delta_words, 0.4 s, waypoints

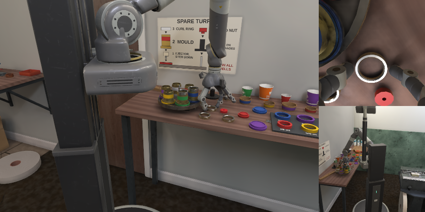R 262 434 1036, 0 100 0, 88 0 47, 60, tips 0 -43 176, 30 125 157, 0 40 178, -30 124 158. Base. Camera 458, -1 39 92, 100 1 0

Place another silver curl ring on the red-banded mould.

R down 2 tipaway 0 close 23t500507500i500500500m500491499r500501499 B500500500
